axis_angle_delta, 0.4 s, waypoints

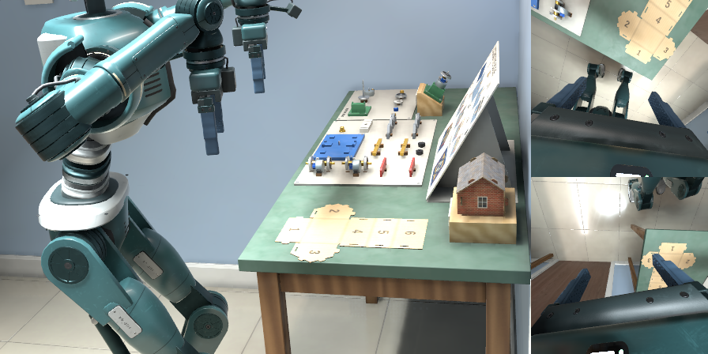R 280 -355 1095, 0 0 -100, 0 100 0, 110. L 351 -39 1110, 0 0 -100, 0 -100 0, 110. Base. Camera 420 -1593 1476, -5 94 -35, 100 1 -10

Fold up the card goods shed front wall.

right position: 0.0 0.0 0.0
left position: 0.0 0.0 0.0
base: 0.3 -1.8 0.3
